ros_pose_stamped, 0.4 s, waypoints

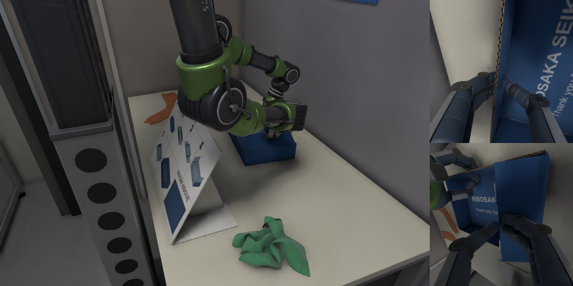R 432 129 112, 9 54 -84, -5 -84 -55, 2, tips 0 -11 146, 12 10 147, -12 7 146. L 538 246 44, 21 -3 -98, -97 8 -21, 0, tips 0 6 145, 12 -8 146, -12 -8 147. Base. Camera 0 -667 625, 23 81 -53, 95 -30 -4
right_pose: {position: {x: 0.4316, y: 0.1289, z: 0.1124}, orientation: {x: -0.957, y: 0.035, z: -0.034, w: 0.285}}
right_gripper: {position: 0.0024}
right_thumb: {thumb_x: 0.0000, thumb_y: -0.0112, thumb_z: 0.1456}
right_index: {index_x: 0.0115, index_y: 0.0096, index_z: 0.1465}
right_middle: {middle_x: -0.0115, middle_y: 0.0070, middle_z: 0.1460}
left_pose: {position: {x: 0.5382, y: 0.2461, z: 0.0440}, orientation: {x: -0.674, y: 0.731, z: -0.083, w: 0.067}}
left_gripper: {position: 0.0000}
left_thumb: {thumb_x: 0.0000, thumb_y: 0.0060, thumb_z: 0.1455}
left_index: {index_x: 0.0115, index_y: -0.0085, index_z: 0.1459}
left_middle: {middle_x: -0.0115, middle_y: -0.0083, middle_z: 0.1467}
base: {forward: 0.0000, left: 0.0000, turn_left: 0.000}

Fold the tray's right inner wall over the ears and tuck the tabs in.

right_pose: {position: {x: 0.4323, y: 0.1245, z: 0.1078}, orientation: {x: -0.958, y: 0.033, z: -0.034, w: 0.284}}
right_gripper: {position: 0.0052}
right_thumb: {thumb_x: 0.0000, thumb_y: -0.0114, thumb_z: 0.1451}
right_index: {index_x: 0.0115, index_y: 0.0105, index_z: 0.1468}
right_middle: {middle_x: -0.0115, middle_y: 0.0124, middle_z: 0.1479}
left_pose: {position: {x: 0.5358, y: 0.2464, z: 0.0380}, orientation: {x: -0.677, y: 0.728, z: -0.081, w: 0.064}}
left_thumb: {thumb_x: 0.0000, thumb_y: -0.0058, thumb_z: 0.1409}
left_index: {index_x: 0.0115, index_y: 0.0063, index_z: 0.1386}
left_middle: {middle_x: -0.0115, middle_y: 0.0098, middle_z: 0.1377}
base: {forward: 0.0000, left: 0.0004, turn_left: 0.000}
